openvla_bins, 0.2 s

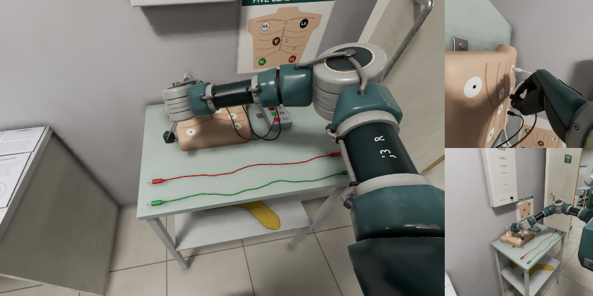R -69 -151 684, 54 -3 84, -72 -53 44, 2, tips 17 34 124, 16 57 126, 7 44 65, -10 42 58, -22 41 53. Base. Head -10 50. Camera 525, 0 -64 -77

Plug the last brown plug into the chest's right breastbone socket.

128 128 129 128 128 128 0 128 128 128 128 128 128 128 128 129 128 128 128 128 128 128 128 128 128 128 128
